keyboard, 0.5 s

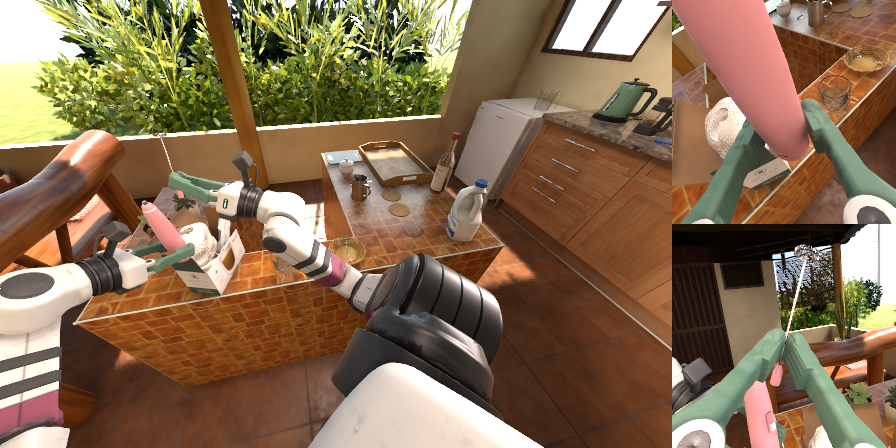R -297 224 372, -95 -30 9, -3 36 93, 1. L -347 371 334, 35 42 83, 92 -1 -39, 32. Camera 660, 0 67 74, 100 0 0

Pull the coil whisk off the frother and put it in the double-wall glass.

R> d27 f52 w29 k20 e2 l4 x1 L> x32
